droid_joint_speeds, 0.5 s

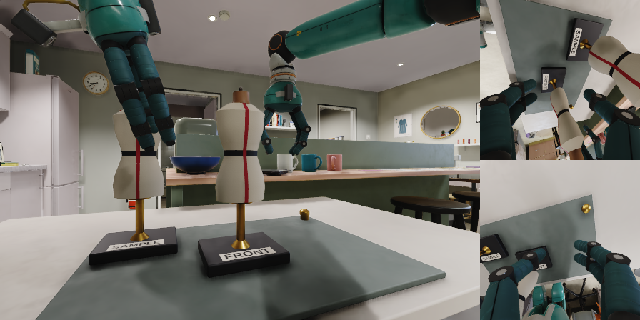R joints 134 67 -96 68 -67 94 -51, 611 -283 196, -1 2 -100, -20 -98 -2, 43, tips 0 -31 145, 12 30 146, -12 30 147. L joints 147 58 -92 115 -77 62 92, 467 -13 209, 30 -30 -91, 96 10 28, 72, tips 0 46 145, 12 -44 147, -12 -44 147. Torso joints 374. Base. Head -19 0. Camera 179 -29 169, 95 -33 0, -33 -95 0

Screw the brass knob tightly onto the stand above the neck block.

[-0.42, -0.04, -0.05, -0.37, -0.07, -0.31, -0.85, 0.66, 0.000, 0.000, 0.000, 0.000, 0.000, 0.000, 0.000, 0.000, 0.000, -0.01, 0.00, 0.00, 0.00, 0.00, -0.01, 0.00, 0.42, 0.000, 0.000, 0.000, 0.000, 0.000, 0.000, 0.000, 0.000, 0.000, 0.002, 0.000, 0.000, 0.000, 0.00, 0.00]
